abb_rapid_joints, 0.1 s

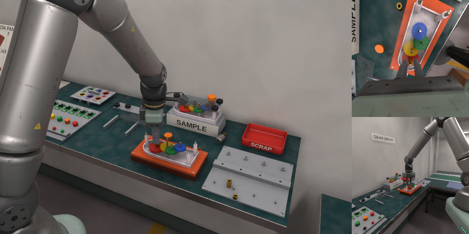R joints 54 24 14 116 -9 40 66, 371 -303 70, 0 -1 -100, -98 17 0, 18. Torso joints 517. Base. Camera -342 -247 601, 83 -14 -54, -16 -99 0
MoveAbsJ [53.8,24.1,13.6,116.4,-9.1,40.0,65.6], vmax, fine, tool0;
g_MoveTo 17.6;
Set_torso [516.5];
Set_base [0.0,0.0,0.0];

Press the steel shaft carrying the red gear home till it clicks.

MoveAbsJ [54.0,23.3,13.8,116.2,-8.7,40.9,65.3], vmax, fine, tool0;
Set_base [0.1,0.1,0.0];
